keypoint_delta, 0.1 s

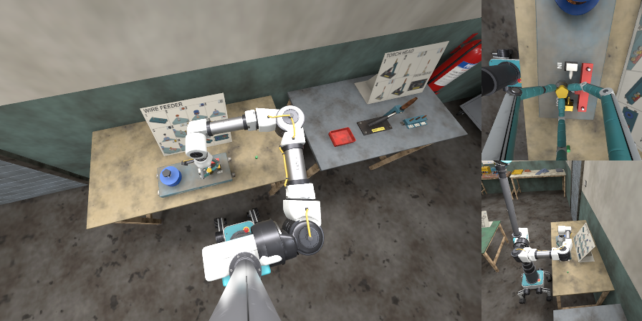R -169 887 285, 0 100 0, 23 0 97, 27, tips 0 -20 200, 18 10 199, -17 10 200. Base. Camera 976, 0 93 36, 100 0 0

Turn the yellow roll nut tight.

R500500500504500518496500482t500507499i494497499m505497499 B500500500
